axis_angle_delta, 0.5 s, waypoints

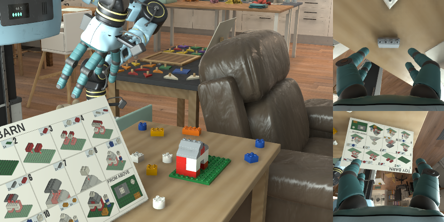R 531 -236 381, -39 -4 -92, 10 -99 0, 112, tips 19 -66 131, 19 66 131, -19 66 131, -19 -66 131. L 254 118 77, 0 0 -100, 70 -72 0, 81, tips 18 49 131, 19 -49 131, -19 -49 131, -19 49 131. Base. Camera 1177 -987 626, -50 81 -30, 85 52 1

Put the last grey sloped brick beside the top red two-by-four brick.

right position: 0.0 0.0 0.0; rotation: -0.03 -1.00 0.02 0.1; middle: 0.0 0.0 0.0; ring: 0.0 0.0 0.0
left position: 0.0 0.0 -4.6; rotation: -0.32 0.85 0.42 0.2; gripper: 8.2; thumb: 0.0 0.1 0.0; index: 0.0 0.0 0.0; middle: 0.0 0.0 0.0; ring: 0.0 0.0 0.0
base: 0.0 0.0 0.0
